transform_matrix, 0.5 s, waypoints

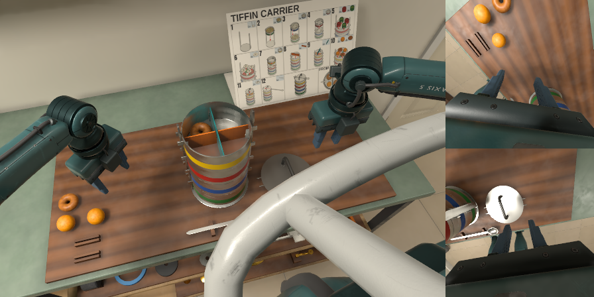R 415 -254 194, 1 0 -100, -11 -99 0, 36. L 515 232 165, 0 0 -100, 65 -76 0, 62. Base. Camera 129 99 748, 52 -18 -83, -35 -94 -2
right matrix: 0.994 -0.109 0.006 0.415 -0.109 -0.994 0.000 -0.254 0.006 0.000 -1.000 0.194; gripper: 0.036
left matrix: 0.760 0.650 -0.002 0.515 0.650 -0.760 0.000 0.232 -0.001 -0.001 -1.000 0.165; gripper: 0.062
base: 0.000 0.000 0.000

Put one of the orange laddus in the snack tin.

right matrix: 0.994 -0.109 0.006 0.415 -0.109 -0.994 -0.001 -0.254 0.006 0.000 -1.000 0.194
left matrix: 0.744 0.668 -0.003 0.505 0.668 -0.744 -0.005 0.325 -0.005 0.002 -1.000 0.069
